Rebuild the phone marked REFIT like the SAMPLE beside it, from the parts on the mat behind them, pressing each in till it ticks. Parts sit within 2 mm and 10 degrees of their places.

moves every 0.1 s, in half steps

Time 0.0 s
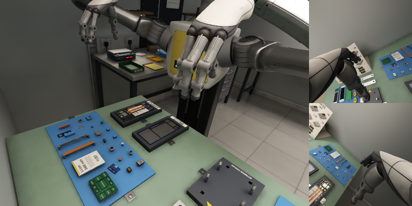C530 R455527408500600500439500421104t509490633i525612635m507613635r489613631e415497491 L521527325500600500562500579103t509510633i525388635m507387635r489387631e613521331

R501498503 L501498503
R501500503
L501500503
Re496496498 Le501498498
Re496490498 Le503492499
Re496486498 Le504490500
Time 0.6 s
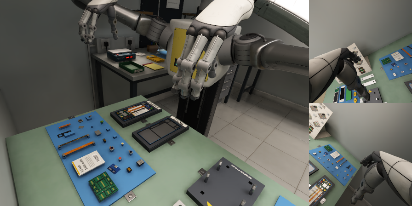C530 R455527408500600500438500421104t509490633i525612635m507613635r489613631e414496491 L521527325500600500562500579103t509510633i525388635m507387635r489387631e614520331

Re496486500 Le504492500
Re494484500 Le506488500
Re494482500 Le507486499
Re494480500 Le507486499
Re494480498 Le506486500
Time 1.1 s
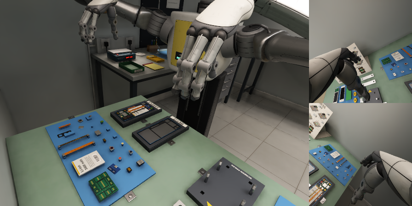C530 R455527408500600500438500421104t509490633i525612635m507613635r489613631e413490492 L521528325500600500562500579103t509510633i525388635m507387635r489387631e616516331

Re494480498 Le506484500
Re494480498 Le506484500
Re494480498 Le506484500
Re494480498 Le506486500
Re495480496 Le504486502
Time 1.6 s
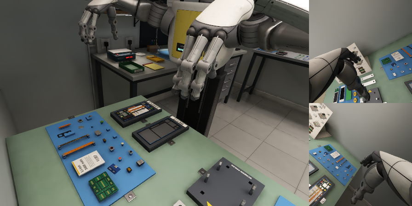C530 R455527408500600500438500421104t509490633i525612635m507613635r489613631e412484492 L521528325500600500562500579103t509510633i525388635m507387635r489387631e619511331

Re495480496 Le506484502
Re495480496 Le506484502
Re495480496 Le506484502
Re495484496 Le504488502
L501498503
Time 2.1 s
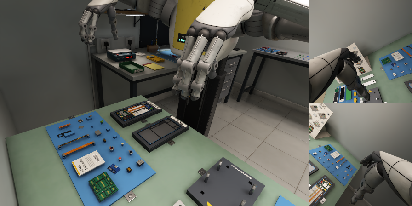C530 R455527408500600500438500421104t509490633i525612635m507613635r489613631e411479491 L521528325500600500562500579103t509510633i525388635m507387635r489387631e621507332

Re499494497 Le500494500
R501496503 L502496501
L502494501
R501498503
hold
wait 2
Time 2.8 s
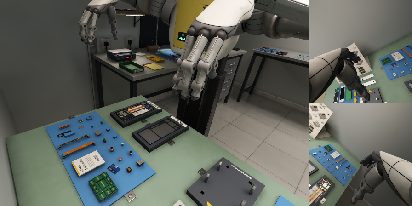C530 R455527408500600500438500421104t509490633i525612635m507613635r489613631e410478491 L521527325500600500562500579103t509510633i525388635m507387635r489387631e621506332

B500502499
B500509497
B499520493
B499532489
B498542485
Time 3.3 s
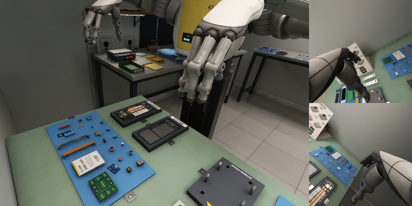C530 R461527405500600500437500423104t509490633i525612635m507613635r489613631e417478489 L525527321500600500564500577103t509510633i525388635m507387635r489387631e625506326

B498551482
B498559479
B499564477
B498567476
B498567476
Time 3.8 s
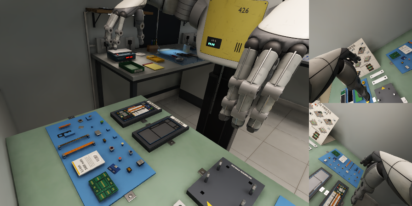C530 R482527394500600500431500428104t509490633i525612635m507613635r489613631e443478482 L538527304500600500570500572103t509510633i525388635m507387635r489387631e637506303

B498565477
B499561479
B498556481
B498547483
B499537487
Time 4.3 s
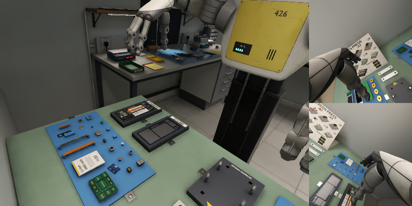C530 R500527381500600500426500433104t509490633i525612635m507613635r489613631e468478472 L550528288500600501575500567103t509510633i525388635m507387635r489387631e648506280

B499526491
B499514495
hold
hold
hold
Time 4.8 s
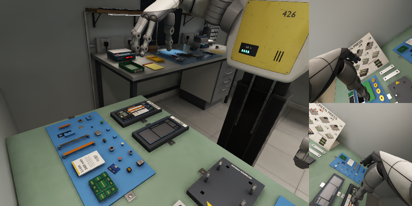C530 R502527380500600500425500434104t509490633i525612635m507613635r489613631e474478470 L551527287500600500575500566103t509510633i525388635m507387635r489387631e650506274

hold
hold
hold
hold
hold
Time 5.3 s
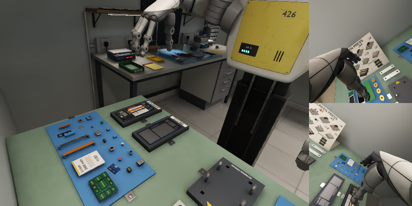C530 R502527380500600500425500434104t509490633i525612635m507613635r489613631e474478470 L551527286500600500575500566103t509510633i525388635m507387635r489387631e651506274

hold
Ri499500500m500493500r500499500
Ri496500500m499472494r499479500
Ri493500500m499446474r499445485
Ri493500499m500446451r500437458
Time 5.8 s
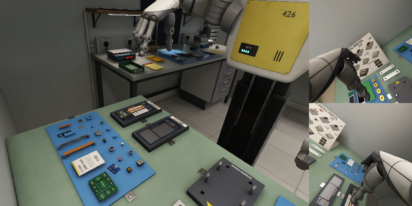C530 R502527380500600500425500434083t509490633i519611635m506567619r487571624e474478470 L551527286500600500575500566103t509510633i525388635m507387635r489387631e651506274

Rr501457444
Ri498502499r502485458
hold
Rm501499494r501500494
R498500504t501504501i499500500
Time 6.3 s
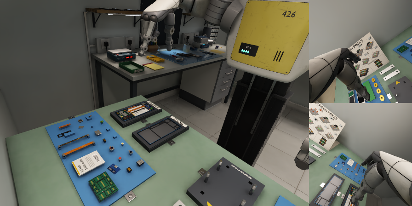C530 R502527380500600500425500434072t509490633i516609635m507547583r490543572e474478470 L551527286500600500575500566103t509510633i525388635m507387635r489387631e651506274

R479508515498500499500t501507501i500496500m500500496 L504498500
R455520529495500496500t502509500i500493500 L506498496
R437536543493502495500t501510500i500491500 L509498495
R425550551493502495500t502510500i500491500 L509498493
R420558551495502496500t502510497i500490497 L513498490
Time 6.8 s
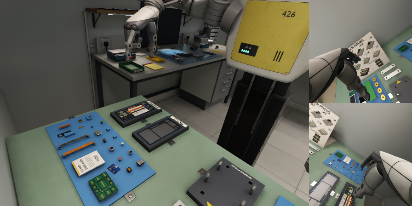C530 R487536389504600496424500435051t511505634i516597636m506547580r490543571e477482488 L553527284500600500576500566103t509510633i525388635m507387635r489387631e653505274

R421560549494502498500t502511493i500489493 L514498486
R422564547494502498500t503510490i500490490 L515500485
R423566548495500496500t501505495i500496495 L515500485
R423566548493502495500t501503495i500496495 L514498486
R424566546493502497500t501502497 L514496486
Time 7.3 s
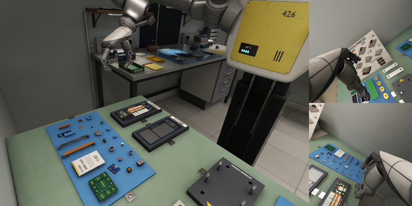C530 R467554401508599492423501436032t514517624i516584625m506547580r490543571e485485506 L556527280500600500575500566103t509510633i525388635m507387635r489387631e658504275

R426568547494502498500 L516498487
R427570545494502498500t500505502i501494499m500500499r500500499 L517500485
R433568541494502498500t500499502i500500499m501500500r499500500 L515498485
R439562537494502498500t500500501i500499500m500499500e500516504 L514498486
R455550529494502498500t500499498i499503500r500500501e498516499 L514498488
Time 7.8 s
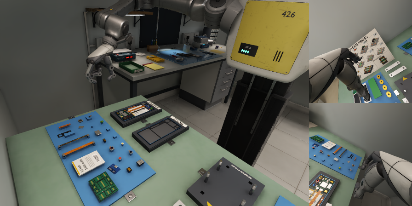C530 R448572411511599487423500436029t514518624i517581623m507547580r489543571e487490511 L559527276500600500575500566103t509510633i525388635m507387635r489387631e663503275

R470532520494502498500 L514500488
R485520511 L513498490
R493510506498500499500m500501500 L509498493
R498504504
hold
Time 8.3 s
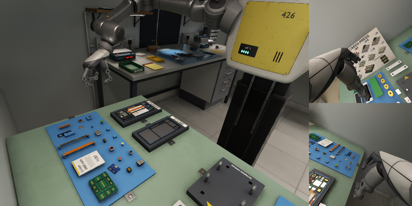C530 R445576414512598485423500437030t514519622i516582623m506547580r489543572e487492512 L561527274500600500575500566103t509510633i525388635m507387635r489387631e665503276

hold
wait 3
R504494500 L506498500
hold
R504496500
hold
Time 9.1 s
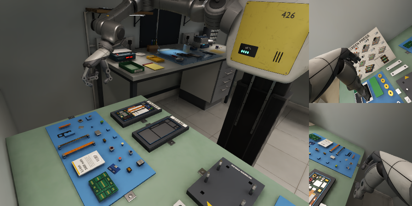C530 R445576413512598485423500437030t514519622i516582623m506547580r489543572e487492512 L562527274500600500575500566103t509510633i525388635m507387635r489387631e666503276

L502498501
R503498497t500501500i500498500
R509500473t501505500i501495500
R516504446t501508500i501492500
R525510419t502510500i501490500
R528512403500502500500t501509500i501490500
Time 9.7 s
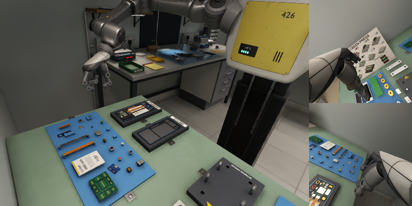C530 R448577403512598485423500437019t516526622i517574623m506547580r489543572e483496505 L562527274500600500575500566103t509510633i525388635m507387635r489387631e666503276

R531514394t501505500i501495500
R531516394499502502500t501504500i501495500
R531518394t500503499i500497499r500500499
R531518394t501511496i502488495m500500498r500501497
R531520396t501502500i500499500m500500501r500501500
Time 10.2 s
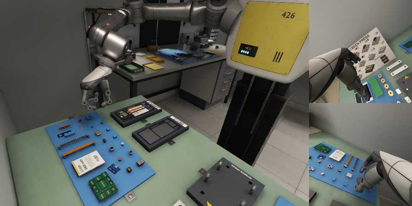C530 R455582375512598485422500438005t517535621i519565622m507547579r489543570e474508483 L562527274500600500575500566103t509510633i525388635m507387635r489387631e666503276

R531520396499502502500t500505499i501495499m500500499r500500499
R529520395t499496502i499505503m500500501r500500502
R529522395
R531524396m500500501r500500501
R530526398
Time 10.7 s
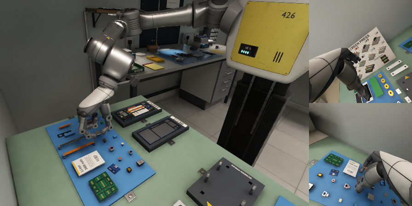C530 R463588346512598485421500438006t517535622i519566624m507547580r489544572e473519456 L562527274500600500575500566103t509510633i525388635m507387635r489387631e666503276

R528526403499502502500
R526526411
R520522430
R514518452
R509512473
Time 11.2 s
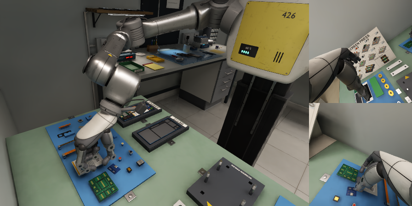C530 R469595325511598485421500439006t517534622i519567624m507547580r489544571e477525434 L562527274500600500575500566103t509510633i525388635m507387635r489387631e666503276

R506506485497500501500
hold
hold
hold
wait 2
R498500504
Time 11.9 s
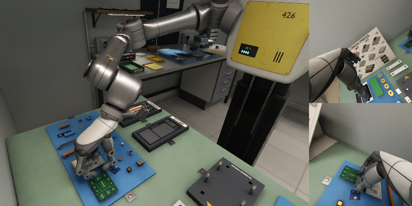C530 R469596323511598484421499439006t517534622i519567624m507547580r489544571e478526432 L562527274500600500575500566103t509510633i525388635m507387635r489387631e666503276

hold
hold
hold
R509502493
R517506481499502502500
R522510474
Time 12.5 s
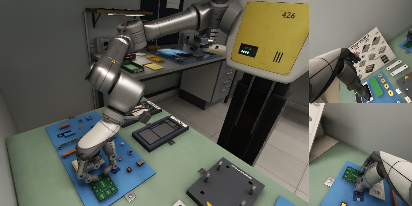C530 R471597320510598484420498439006t517534622i519567624m507547580r489544571e479527430 L562527274500600500575500566103t509510633i525388635m507387635r489387631e666503276

R521512476 L501498503
R512512486
R506510496
R500508504
R500504504
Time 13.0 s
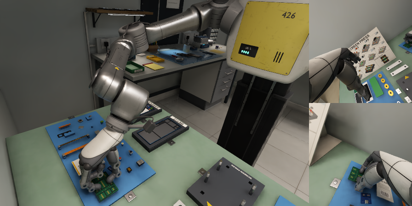C530 R473600317510598484420498440006t517535622i519567624m507547580r489544571e481529426 L562527274500600500575500566103t509510633i525388635m507387635r489387631e666503276

hold
Rt500501501i500498500
Rt500504501i500495500
Ri500495500
Rt501505500i500499499
Rt500503499i500496498
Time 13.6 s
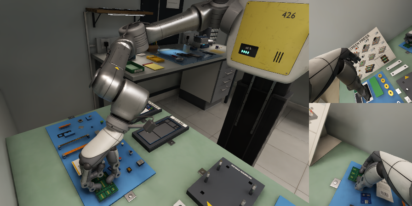C530 R473600317510598484420498440004t517537623i518566625m507547580r489544571e481529426 L562527274500600500575500566103t509510633i525388635m507387635r489387631e666503276

Rt500506498i501493497m500500498r500500498
Ri502491496m500500496r500500497
Rt501506498r500500497
Rm500500497r500500497
Rm500500497r500500497
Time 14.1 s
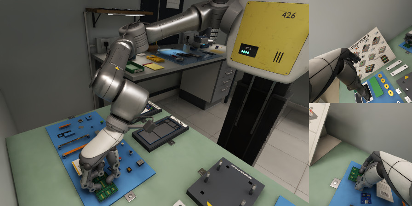C530 R473600317510598484420498440004t517536623i519565625m507547575r489544567e481529426 L562527274500600500575500566103t509510633i525388635m507387635r489387631e666503276

hold
Ri501492497m500500497r500500497
R501494503
R501486507m500500497r500501497
R512476524
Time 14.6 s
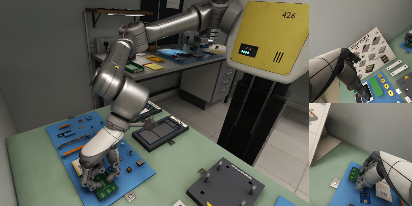C530 R474599318510598484420498440004t517536623i519565625m507547571r489544563e481528426 L562527274500600500575500566103t509510633i525388635m507387635r489387631e666503276

R526472548499500497500m500500497r500501497
R542474572
R549480590
R554486599m500501499r500502499
R556492599502500496500
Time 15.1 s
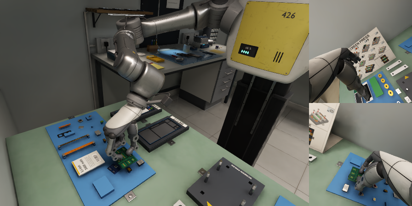C530 R485593338511598482420498440004t517536623i519565625m507548568r489546560e475525443 L562527274500600500575500566103t509510633i525388635m507387635r489387631e666503276

R558498600e493502575
R558502600502498496500e498506573
R553508596
R548512587502500496500
R538512566
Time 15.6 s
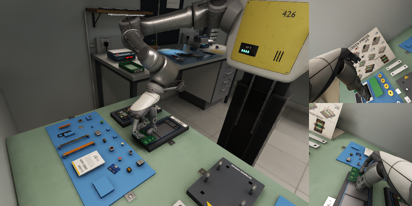C530 R499595362513598483420500440004t517536623i519565625m507548568r489547560e474526462 L562527274500600500575500566103t509510633i525388635m507387635r489387631e666502276

R525512543
R516508524501498498500
R509504515
R503500508
R502500505
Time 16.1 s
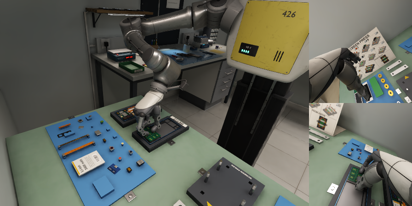C530 R501597367514598483421501439004t517536623i519565625m507548568r489547560e475526466 L562527274500600500575500566103t509510633i525388635m507387635r489387631e666502276

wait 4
R500498500
hold
R502498501
hold
hold
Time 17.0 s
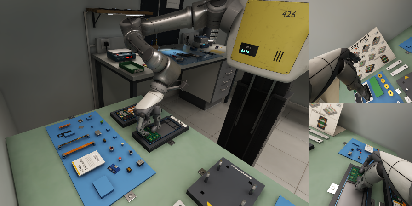C530 R502597367514598483421501439004t517536623i519565625m507548568r489547560e475526466 L562527274500600500575500566103t509510633i525388635m507387635r489387631e666502276

hold
R501502503499502502500
R501504503498504504500
R503506503499504502500
R501506503
R501506503
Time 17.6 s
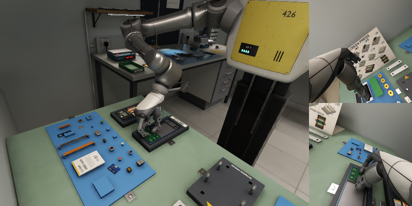C530 R502598367512598482419499441004t517536623i519565625m507548568r489547560e475528466 L562527274500600500575500566103t509510633i525388635m507387635r489387631e666502276

hold
hold
R502500501t501505498i500494497
Rt500502499i500498499
Rt500499500i500501500
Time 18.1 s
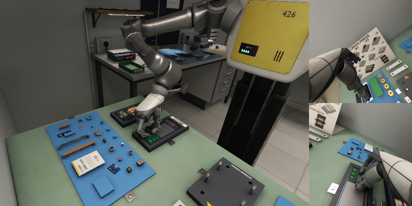C530 R502599367512598482419499441005t517536623i518565625m507548568r489547560e476529466 L562527274500600500575500566103t509510633i525388635m507387635r489387631e666502276

hold
Rt500499500i500502500
Rt500498500i500502500m500499504r500498504
Rt500499500m500499507r500499505
Ri500500499m500498508r500499506
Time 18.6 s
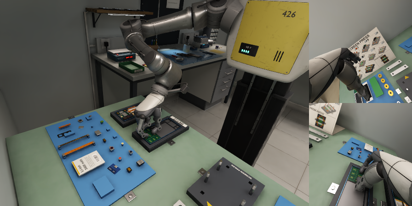C530 R502599367512598482419499441007t517534623i519567625m507547572r489545563e476529466 L562527274500600500575500566103t509510633i525388635m507387635r489387631e666502276

Rm500500506r500499506
Rm500500504
Rr500498504
Rm500500502
hold
hold
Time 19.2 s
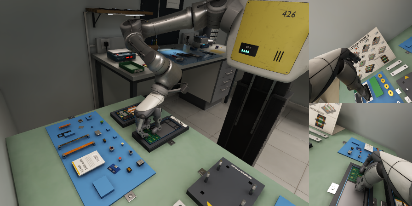C530 R502599367512598482419499441006t517534623i519567624m507546579r489543571e476529466 L562527274500600500575500566103t509510633i525388635m507387635r489387631e666502276

R501494503
R501490503501500498500m500501501
R504490506509498493500
R507496509519494486500
R509498510525492482500
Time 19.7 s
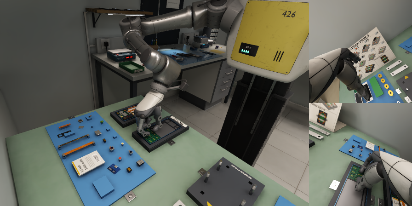C530 R503598368519598492421510439007t517534623i519567624m507547580r489543571e475526464 L562527274500600500575500566103t509510633i525388635m507387635r489387631e666502276

R509498510523494481500
R506498507514496488500
R501504503506498496500
R499510502
R497516501
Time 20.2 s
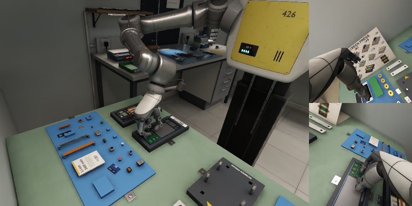C530 R504599369526597501424521439006t517534623i519566623m507547580r489543571e474523462 L562527274500600500575500566103t509510633i525388635m507387635r489387631e666502276

R497518501
R499520502i499502502
R501518503i498504503
Ri498506504
Rt500501499i498508505
Ri498509505
Rt500502499i497510506
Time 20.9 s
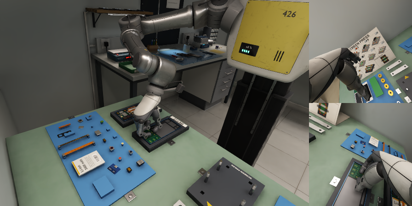C530 R503600369525597500424520439005t517533622i519562620m507547580r489543571e474524462 L562527274500600500575500566103t509510633i525388635m507387635r489387631e666502276

R504504506i497511506
R506494507i497512507
R504486506i497512506
R498480504t500498500i498512504
R480478507497502501500i498509502
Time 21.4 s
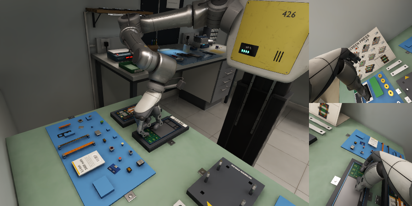C530 R503597369526597501424521439011t517534622i517575627m507547580r489543571e474523462 L562527274500600500575500566103t509510633i525388635m507387635r489387631e666502276

R457480510494502504500i500502499
R434486513491502507500i501494497
R418490514491502507500i501492496
R410494514492502508500
R407496515492502508500
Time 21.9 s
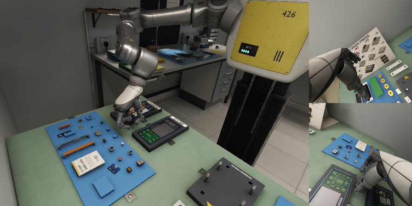C530 R483594372520598494422512439009t517533622i518570624m507547580r489543571e473517472 L562527274500600500575500566103t509510633i525388635m507387635r489387631e666502276

R407498515490500509500
R407500515490502509500i500499500
R413502516492502508500
R420504514492502508500
R437506511492502508500
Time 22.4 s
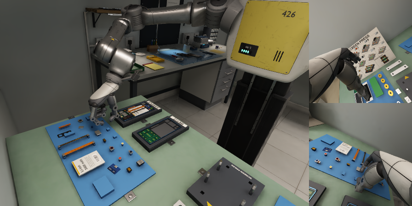C530 R460595375513598487421503439009t517533622i518569624m507547580r489543571e474514479 L562527274500600500575500566103t509510633i525388635m507387635r489387631e666502276

R455506509492502508500
R474504506
R486502503497500503500
R495500502
hold
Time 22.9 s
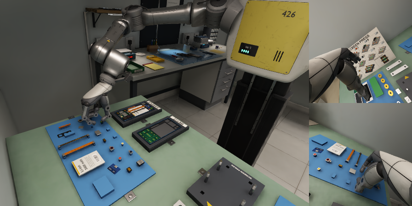C530 R454596376511598483420498440009t517533622i518569624m507547580r489543571e475515481 L562527274500600500575500566103t509510633i525388635m507387635r489387631e666502276

hold
hold
R504502484
R507508468499502502500
R508512460
R508512464
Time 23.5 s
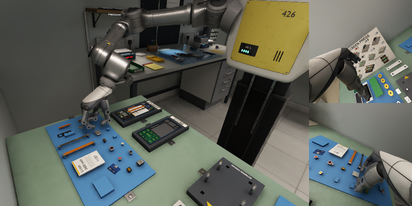C530 R455598370510598483420498440009t517533622i518569624m507547580r489543571e474518476 L562527274500600500575500566103t509510633i525388635m507387635r489387631e666502276

R507512479
R503512493
R502508501
R501504503
hold
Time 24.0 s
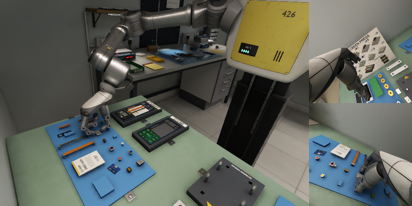C530 R455601367510598483420498440009t517533622i518569624m507547580r489543571e474520473 L562527274500600500575500566103t509510633i525388635m507387635r489387631e666502276

hold
Rt500501500i500498500
Rt501504500i501495500
hold
Rt501504500i501495500
Rt500504500i500495500
